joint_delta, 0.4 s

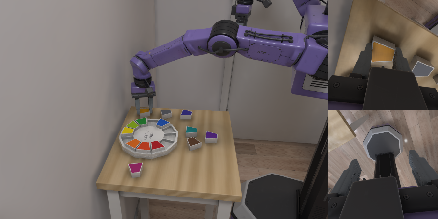R joints 141 31 71 116 102 99 -136, 355 -55 293, 0 0 -100, 0 -100 0, 94. L joints 103 9 20 44 -5 -73 -29, 663 252 25, 0 0 -100, -84 -54 0, 41. Torso joints 696. Camera 204 1088 606, 34 -78 -52, -92 -40 -1

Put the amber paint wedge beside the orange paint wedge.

R500501500501500500501500 L528505499523502493507487
